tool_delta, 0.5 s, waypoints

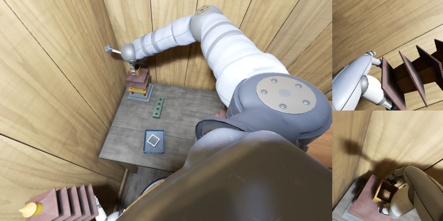R -166 589 616, -15 99 3, 19 0 98, 43, tips 15 16 124, 23 74 125, 6 74 125, -10 43 56, -22 41 51. L -283 580 -21, -78 -16 61, 62 -7 78, 96, tips 13 6 124, 21 -78 125, 5 -153 102, -17 -145 97, -38 -123 85. Base. Head -44 59. Camera 804, 0 86 51, 100 0 0

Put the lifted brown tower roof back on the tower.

R499500505500500500485t501512498i499493499m500494498r500500500l500500500 L501500500500500500499t501501500i501500500m500500500r500500500 B500500500
